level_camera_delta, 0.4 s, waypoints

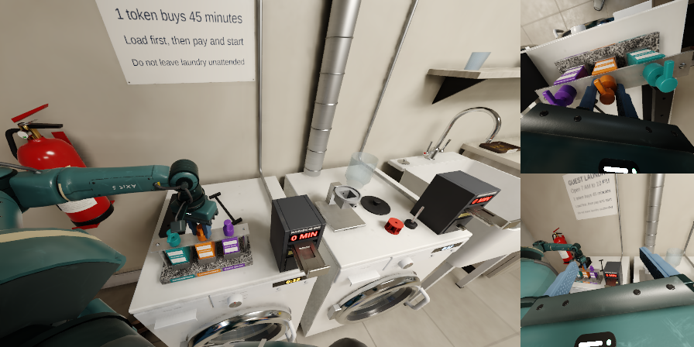R 312 59 10, -48 7 87, 87 -6 48, 110. L -175 439 330, 0 100 1, -96 -1 27, 32. Base. Head 25 34. Camera 596, 0 56 83, 100 0 0

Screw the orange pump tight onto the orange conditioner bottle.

R500500500 L500500500500531502488 B500500500 E499500
